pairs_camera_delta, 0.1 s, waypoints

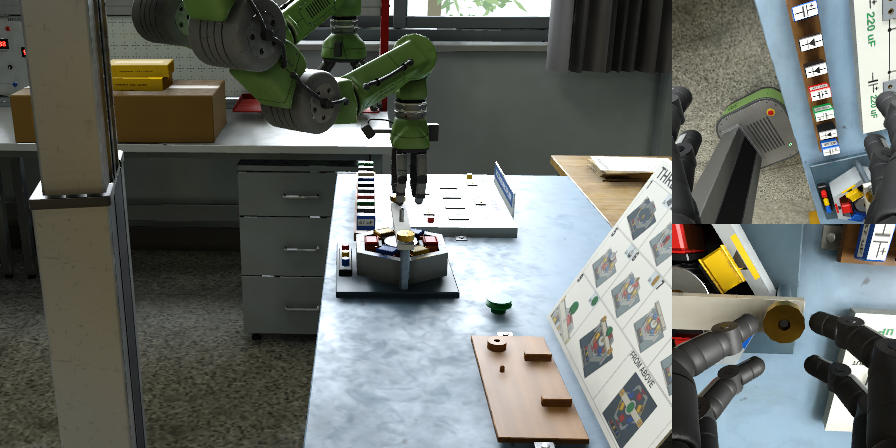R 137 -58 1547, 0 95 33, -5 -33 94, 36, tips 18 -26 147, 18 26 147, -18 23 146, -18 -24 146. L 17 -268 1784, 0 94 33, 95 11 -30, 126, tips 18 74 147, 18 -74 147, -18 -74 147, -18 74 147. Base. Camera 574, 0 -94 -33

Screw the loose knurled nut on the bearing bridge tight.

R: position x=-5 y=-4 z=+11 rotation rx=+0.1 ry=-39.3 rz=-13.7 grip=-1 thumb thumb_x=+0 thumb_y=+0 thumb_z=+0 index index_x=+0 index_y=+0 index_z=+0 middle middle_x=+0 middle_y=+1 middle_z=+0 ring ring_x=+0 ring_y=-1 ring_z=+0 | L: position x=+0 y=+0 z=-1 rotation rx=+0.1 ry=+0.0 rz=+0.0 | base forward=+0 left=-1 turn_left=+0.0
